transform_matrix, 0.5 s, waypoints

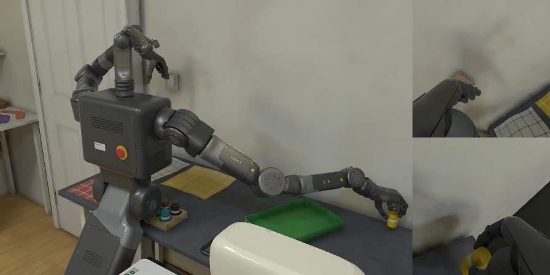R 438 -830 72, 17 -30 -94, 45 -82 35, 26, tips 15 25 124, 24 64 125, 6 68 125, -10 41 58, -21 41 53. L 419 201 445, 0 0 -100, -99 10 0, 96, tips 15 12 123, 21 -106 124, 4 -106 125, -13 -107 122, -28 -104 102. Base. Camera -977 -951 831, 79 51 -35, 54 -84 0
right matrix: 0.877 0.452 0.166 0.438 0.481 -0.822 -0.304 -0.830 -0.001 0.347 -0.938 0.072; gripper: 0.026; thumb: 0.015 0.025 0.124; index: 0.024 0.064 0.125; middle: 0.006 0.068 0.125; ring: -0.010 0.041 0.058; little: -0.021 0.041 0.053
left matrix: -0.101 -0.995 -0.002 0.419 -0.995 0.101 -0.001 0.201 0.001 0.002 -1.000 0.445; gripper: 0.096; thumb: 0.015 0.012 0.123; index: 0.021 -0.106 0.124; middle: 0.004 -0.106 0.125; ring: -0.013 -0.107 0.122; little: -0.028 -0.104 0.102
base: 0.000 0.000 0.000

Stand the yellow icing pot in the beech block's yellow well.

right matrix: 0.734 0.640 0.228 0.422 0.679 -0.687 -0.259 -0.768 -0.009 0.345 -0.939 0.112; gripper: 0.011; thumb: 0.016 0.041 0.120; index: 0.023 0.057 0.123; middle: 0.005 0.060 0.122; ring: -0.011 0.044 0.055; little: -0.021 0.042 0.051
left matrix: -0.093 -0.996 0.001 0.418 -0.996 0.093 -0.002 0.201 0.002 -0.001 -1.000 0.444
